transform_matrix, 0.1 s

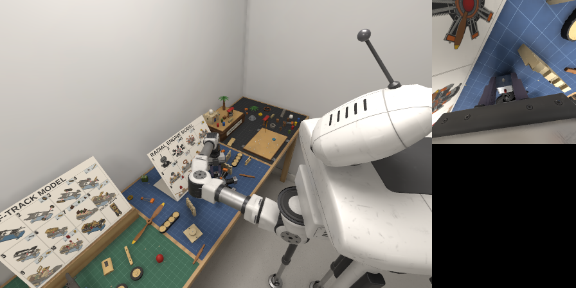R 552 -442 24, -7 24 -97, -96 -28 0, 31. Base. Camera 429 389 965, 10 -75 -65, -99 -11 -3
matrix: 0.272 -0.960 -0.074 0.552 -0.928 -0.282 0.244 -0.442 -0.255 0.003 -0.967 0.024; gripper: 0.031
base: 0.000 0.000 0.000

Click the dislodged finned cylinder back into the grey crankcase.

matrix: 0.383 -0.918 -0.104 0.564 -0.888 -0.396 0.233 -0.435 -0.255 0.003 -0.967 0.039; gripper: 0.025
